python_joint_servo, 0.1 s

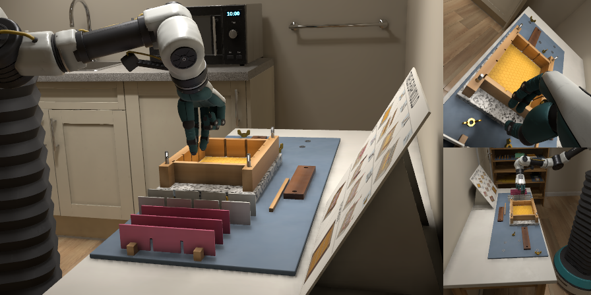R joints 22 45 76 76 -89 -69, 452 -446 127, 0 -1 -100, 47 88 -1, 18, tips 15 30 125, 24 63 125, 7 63 125, -10 41 65, -21 39 59. Torso joints 454. Base. Camera 250 -1500 387, 23 94 -24, 97 -24 -4
arm.servo_j([0.380, 0.785, 1.329, 1.327, -1.548, -1.198])
arm.gripper.move(0.018)
arm.move_thumb(0.015, 0.030, 0.125)
arm.move_index(0.024, 0.063, 0.125)
arm.move_middle(0.007, 0.063, 0.125)
arm.move_ring(-0.010, 0.041, 0.065)
arm.move_little(-0.021, 0.039, 0.059)
torso.move(0.454)
base.move(0.000, 0.000, 0.000)

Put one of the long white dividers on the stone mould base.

arm.servo_j([0.359, 0.861, 1.217, 1.414, -1.517, -1.309])
arm.gripper.move(0.019)
arm.move_thumb(0.015, 0.029, 0.125)
arm.move_ring(-0.010, 0.040, 0.066)
